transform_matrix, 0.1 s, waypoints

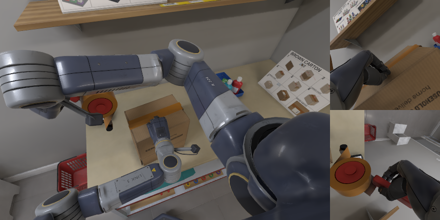R 511 49 530, 86 -34 -39, 1 76 -65, 16, tips 16 31 124, 20 63 125, 5 61 123, -12 57 121, -27 64 108. L 446 -206 274, 63 -17 -76, -74 20 -65, 0, tips 12 -49 121, 21 -51 126, 3 -54 126, -12 -47 122, -28 -49 109. Base. Head -29 50. Camera 101 -38 833, 56 -32 -77, -49 -87 0
right matrix: -0.513 0.010 0.858 0.511 -0.552 0.762 -0.339 0.049 -0.657 -0.648 -0.385 0.530; gripper: 0.016; thumb: 0.016 0.031 0.124; index: 0.020 0.063 0.125; middle: 0.005 0.061 0.123; ring: -0.012 0.057 0.121; little: -0.027 0.064 0.108
left matrix: -0.259 -0.736 0.625 0.446 -0.966 0.198 -0.168 -0.206 0.000 -0.647 -0.762 0.274; gripper: 0.000; thumb: 0.012 -0.049 0.121; index: 0.021 -0.051 0.126; middle: 0.003 -0.054 0.126; ring: -0.012 -0.047 0.122; little: -0.028 -0.049 0.109
base: 0.000 0.000 0.000
head: -0.512 0.870

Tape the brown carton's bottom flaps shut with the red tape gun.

right matrix: -0.512 0.014 0.859 0.512 -0.565 0.748 -0.348 -0.010 -0.648 -0.663 -0.375 0.530; gripper: 0.000; thumb: 0.009 0.065 0.108; index: 0.020 0.042 0.116; middle: 0.005 0.052 0.119; ring: -0.012 0.053 0.119; little: -0.027 0.063 0.109
left matrix: -0.259 -0.747 0.612 0.447 -0.966 0.197 -0.168 -0.205 0.005 -0.635 -0.773 0.270; thumb: 0.015 -0.049 0.122; index: 0.021 -0.045 0.124; middle: 0.004 -0.050 0.125; ring: -0.013 -0.047 0.122
